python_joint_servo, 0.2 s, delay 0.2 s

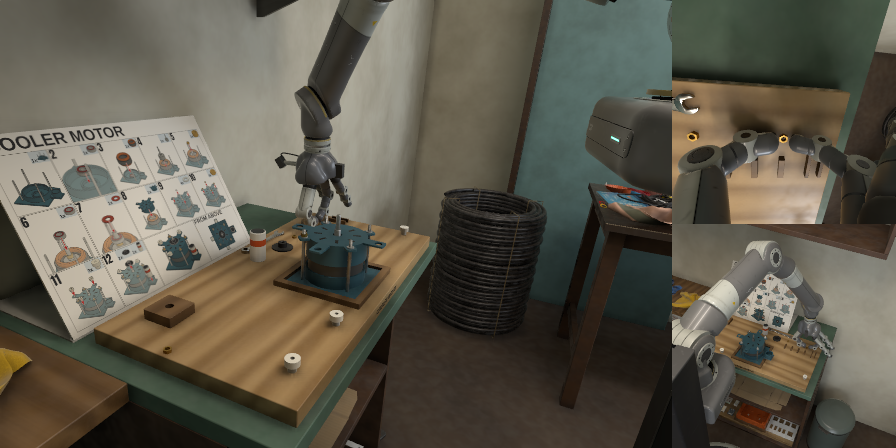R joints 12 68 -20 77 11 43 46, 642 -288 30, 0 -9 -100, -8 -99 9, 11, tips 0 -18 157, 30 125 157, 0 16 160, -30 125 157. Torso joints 884. Camera 305 635 379, 28 -90 -34, -95 -32 6
arm.servo_j([0.207, 1.181, -0.343, 1.341, 0.194, 0.758, 0.803])
arm.gripper.move(0.011)
arm.move_thumb(0.000, -0.018, 0.157)
arm.move_index(0.030, 0.125, 0.157)
arm.move_middle(0.000, 0.016, 0.160)
arm.move_ring(-0.030, 0.125, 0.157)
torso.move(0.884)

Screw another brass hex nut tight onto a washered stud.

arm.gripper.move(0.000)
arm.move_thumb(0.000, -0.012, 0.158)
arm.move_middle(0.000, 0.007, 0.160)
